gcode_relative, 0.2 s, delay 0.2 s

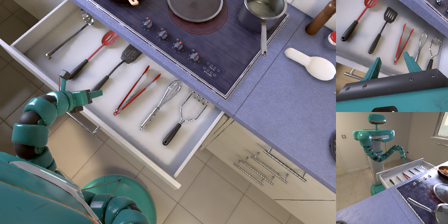R 393 295 176, 64 0 -77, 52 -74 43, 62. Camera 248 -109 1054, 29 15 -94, 61 -79 6

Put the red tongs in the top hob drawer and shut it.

G91 G1 X-30.6 Y12.4 Z-4.6 A-4.9 B2.2 C6.7 S62.1
